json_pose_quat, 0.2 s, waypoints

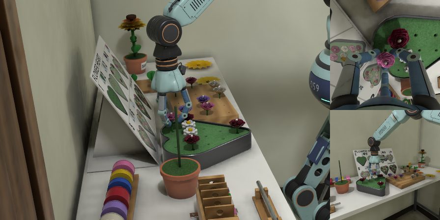R 609 91 862, -1 0 -100, -25 97 1, 25, tips 0 -21 146, 17 10 146, -17 10 146. Base. Camera 1031 1393 1442, -28 -89 -37, -94 33 -8
{"arm": {"position": [0.609, 0.091, 0.862], "rotation": [0.002, 0.128, -0.992, -0.002], "gripper": 0.025, "thumb": [0.000, -0.021, 0.146], "index": [0.017, 0.010, 0.146], "middle": [-0.017, 0.010, 0.146]}, "base": [0.000, 0.000, 0.000]}

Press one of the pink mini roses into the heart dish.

{"arm": {"position": [0.608, 0.091, 0.862], "index": [0.017, 0.010, 0.145], "middle": [-0.018, 0.010, 0.146]}}
